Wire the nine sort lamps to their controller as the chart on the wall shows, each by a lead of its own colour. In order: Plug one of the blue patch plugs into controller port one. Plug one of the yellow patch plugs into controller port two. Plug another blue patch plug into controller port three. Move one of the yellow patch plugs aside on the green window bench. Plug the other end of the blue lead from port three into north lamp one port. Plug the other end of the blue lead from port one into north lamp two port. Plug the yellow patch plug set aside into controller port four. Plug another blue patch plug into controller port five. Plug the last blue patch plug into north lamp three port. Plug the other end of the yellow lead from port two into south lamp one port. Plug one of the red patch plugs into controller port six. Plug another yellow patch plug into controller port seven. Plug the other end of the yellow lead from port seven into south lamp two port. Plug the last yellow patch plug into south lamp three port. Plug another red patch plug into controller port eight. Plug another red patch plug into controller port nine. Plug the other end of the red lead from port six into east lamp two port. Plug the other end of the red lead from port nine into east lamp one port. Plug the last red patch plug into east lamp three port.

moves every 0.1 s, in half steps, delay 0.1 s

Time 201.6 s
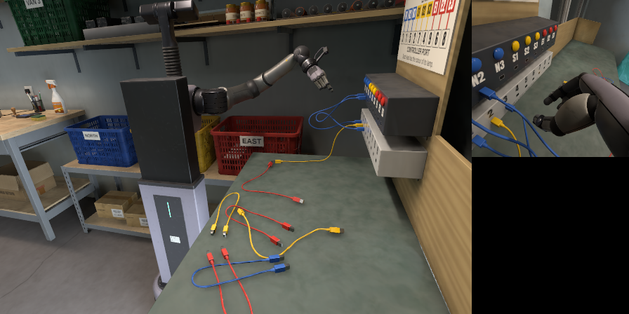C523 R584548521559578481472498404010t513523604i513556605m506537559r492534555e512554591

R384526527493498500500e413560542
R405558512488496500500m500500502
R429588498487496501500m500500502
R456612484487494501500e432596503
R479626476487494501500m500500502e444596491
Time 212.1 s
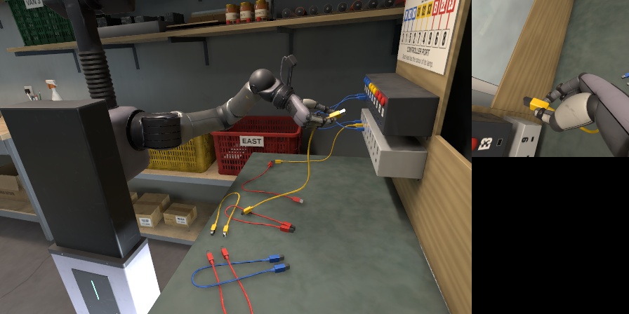C523 R552542416598520504491560420001t517530604i516550605m506538553r492536547e481556493

R426390544540494481500t501522490i501476488e466412518
R427390546539494484500t501525488i499474486e460410515
R435396555540492485500e442408516
R447408568541492490500i503473486e412404520
R469428586542492492500e385412522
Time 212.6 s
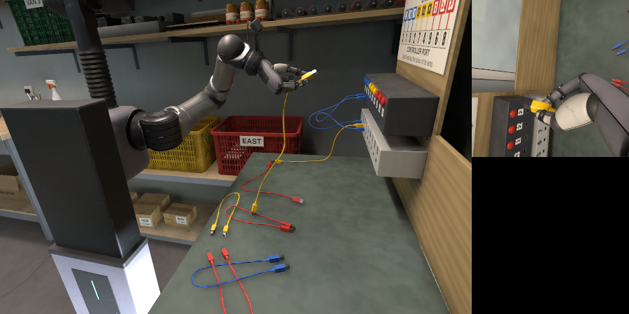C523 R537519427599504513504581442000t514531604i514550605m506538553r492536547e471537497

R488446602541492494500t501518493i503480492e386436519
R508466619540492497500t500510497i501487496e412474517
R522480631539492500500e442504516
R529494636540492502500t501511496i501486495e460518515
R530502638540492504500t501511497e468522512
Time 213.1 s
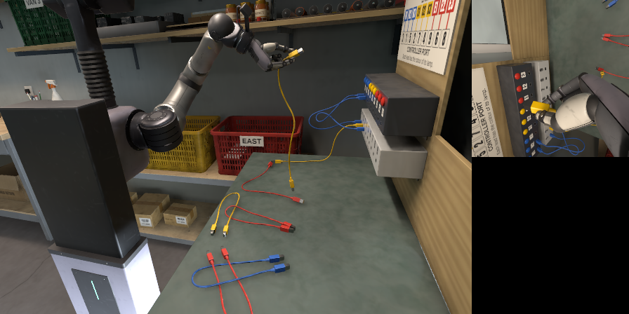C523 R537510450598497518509595469002t513529604i513550606m506538553r492536547e453531501

R526508638541492506500t501513496i502485495e479530512
R522512638539494507500t502515495i503483494e483528510
R521520629537496508500t502517494i503482493e483528510
R517528615533496508500t502518493i503481492e482524508
R511534589526498508500e483526507
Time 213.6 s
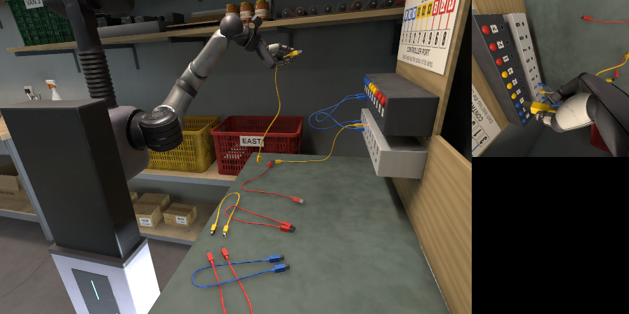C523 R543512479598496521505600497001t512530604i513550606m506538553r492536547e449537503

R507538563519498505500t502514495i502484494
R503538536511498503500t502508498i494491497
R499536514t505504499i493494497
R498532504i498492497m500500501r500499501
R497530499t505505499i500493498m500500502
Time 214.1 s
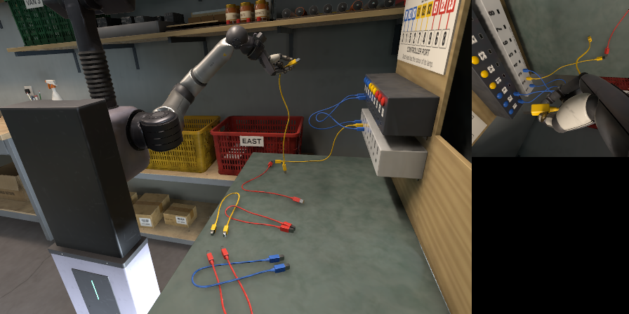C523 R544520490598497522502600508001t509529604i514550606m506538553r492536547e446542504

R497528499i500493498r500499502
R497528499t503508498i501492497m500500502e495520503
R497532499e493526504
R499538498t502507499i501492498e495526503
R508548498t502508498e499530503
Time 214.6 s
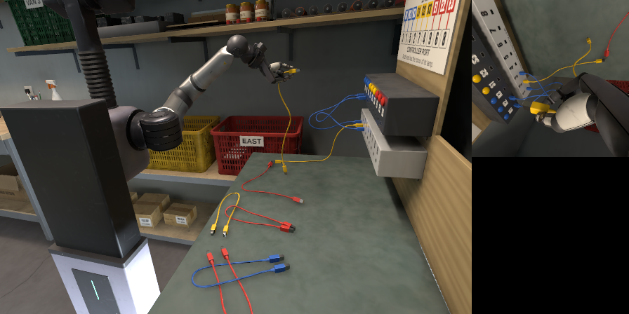C523 R544526490598497522502600508002t511529604i514550606m506537555r492535549e444545505

R520558498t502509498i501490497e508536502
R541568499t502508498i501491497m500500499
R563572500t502506498i501493497
R583572499i500494498m500500501r500500501e556528497
R594572498e563518493
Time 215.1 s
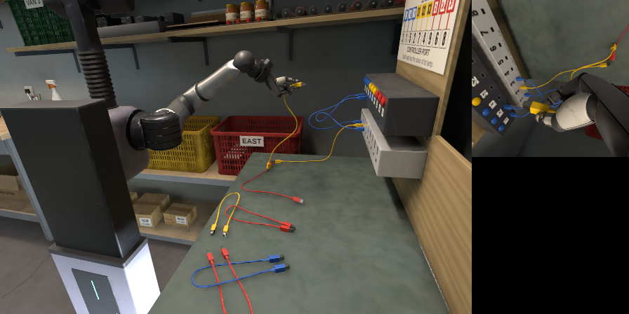C523 R552540490598497522502600507002t511528605i514550606m506538555r492535549e449553505

R595574499t502507498i501493498
R589578501t502511497i502488496
R580588501t502512496i502486495m500500498r500500499e554540485
R571598502500500500500t502513496i502485495r500501498e548548483
R565604503t503514495i503485494e546554480
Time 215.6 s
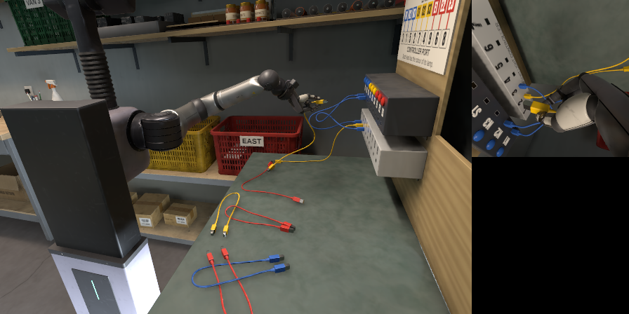C523 R572558490598497522502600507002t511529604i513549606m506537555r492535549e462559502

R562608503m500500498r500501498e545550478
R562602503t502513496i502486495e547548474
R564592502e548542471
R567572502t503514496i502485495e555530467
R568552504i503486495e558516465
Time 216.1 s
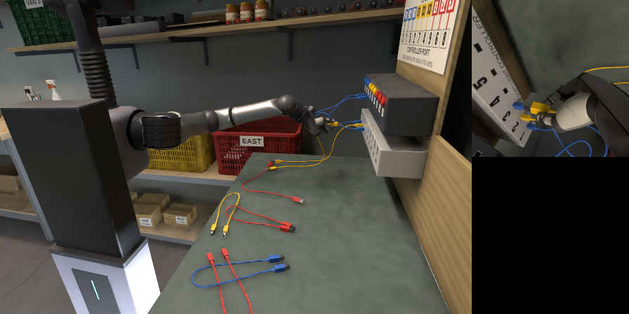C523 R586579491598497521501600507002t510529604i513549606m506538553r492537547e472568497

R565530503t503512496i502487495e558494468
R559512502t502510497i500490496e555476472
R545500501t502507498i500492497
R531494501t502506498i501493498m500500502r500499501
R514496501t502506499i501494498r500499502
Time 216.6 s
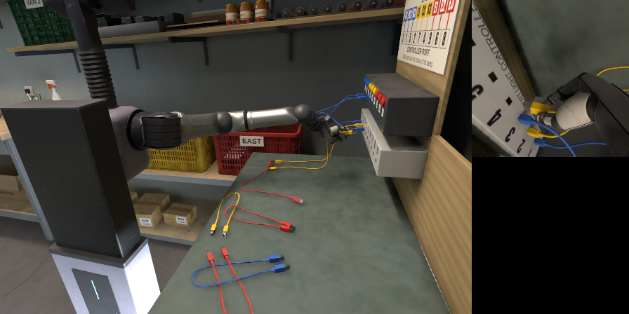C523 R599585491598497521501600507002t510529605i513549606m506537553r492537547e482566491

Rm500500503r500499503
hold
Rm500499502
hold
hold
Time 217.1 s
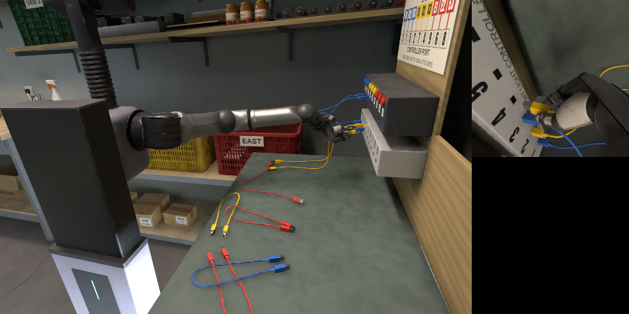C523 R601585492598497522501600507002t511528605i513550606m506537557r492535550e483565491

hold
hold
R497496499
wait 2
R503496494504498502500r500499501
R511496487510496506500m500500501
R517496481514494508500t501506498
R517496481514492508500
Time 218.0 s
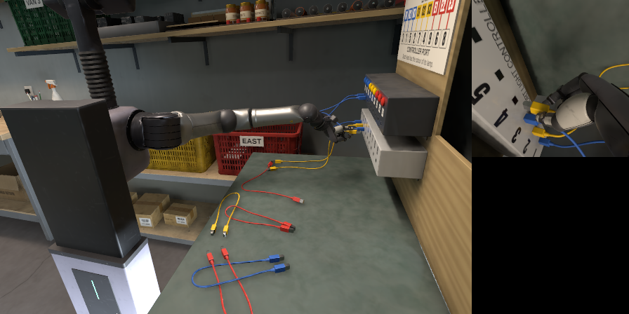C523 R602585490597499523499599512002t511528605i513550606m506536557r492534551e486564489

R512496486510494506500
R509496492
hold
R503498501t502507498i501493498
R501498502m500500499r500500499
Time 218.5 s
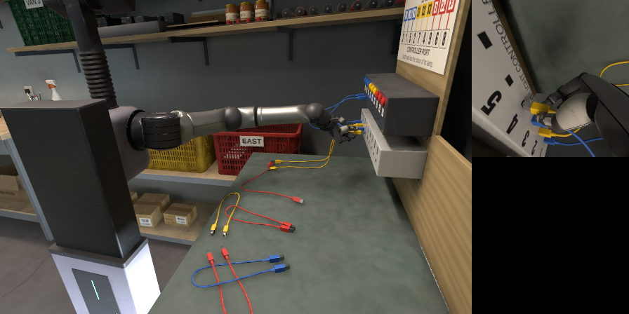C523 R605585489597500526496599516002t510528605i513550606m506536558r492534551e489562486

R502498503
R503498501t502507498i501492498
R502498499500498500500r500501499
R500498493500488500500
R497496488500476500500
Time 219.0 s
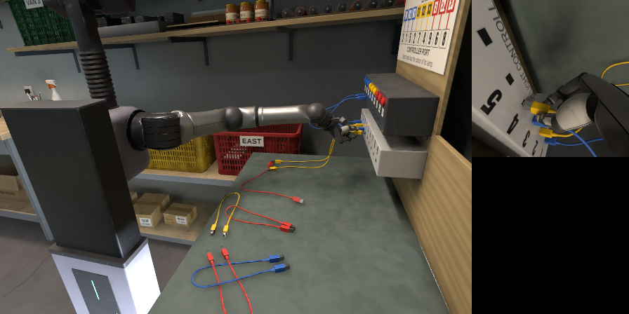C523 R605585489596500527495599516002t511529604i513550606m506536557r492535550e490562486

R498496480500466500500t501506499i501493498
R498496480500462500500r500500501
R500496484500470500500e526480473
R501496490502482499500e521476481
hold
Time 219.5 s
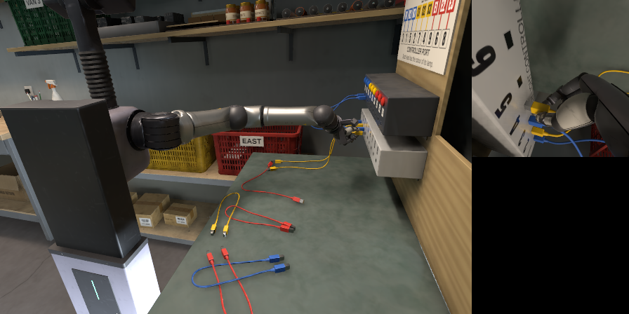C523 R605585487588500548492599514002t510529605i513550606m506536557r492535550e495558481

Rt501505499m499500501
Rt502504499i501494498r500499501
Ri501495499m500500502
Rt502504499i501496499r500499502
Rt502503499m500500502
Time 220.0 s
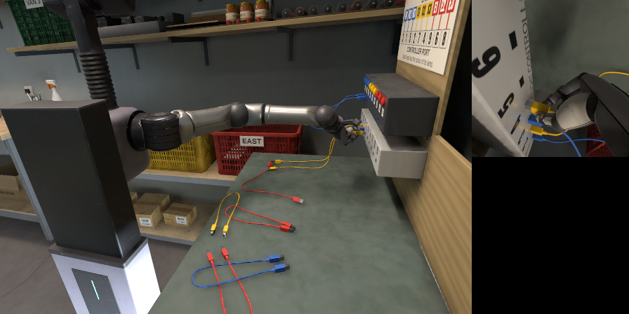C523 R605585487587500549492599515002t511529605i513550606m506536558r492534551e495557481

Rr500500502
Rt502511496i502487495
Rt504524490i504475488m500500499r500500499
R500500500t506536480i507465477m500500498r500500498
Rt507538478i508463475m500500497
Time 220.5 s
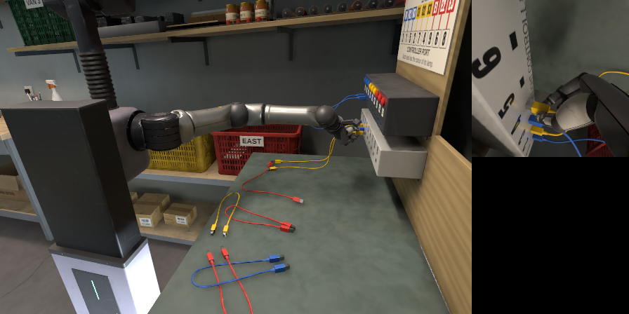C523 R605585487588500548492599515000t510530604i514549606m505536559r492534552e495557481

Rr500500498
Rm500500497r500500498
Rr500500498
R500498500m500500498r500500498
R502498499
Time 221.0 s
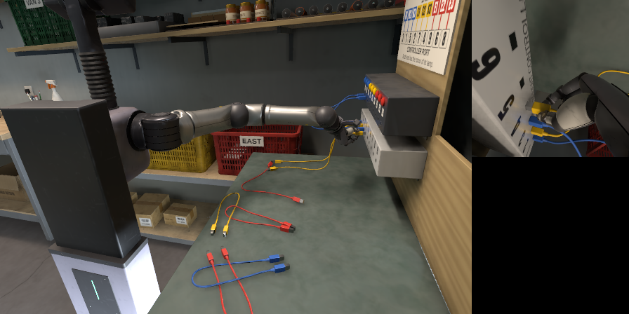C523 R606585487588500548492599515000t509531604i514549606m505537555r492534549e495558480

R505498497t509536478m500501498r500501498
R509496495
R510496494
hold
hold
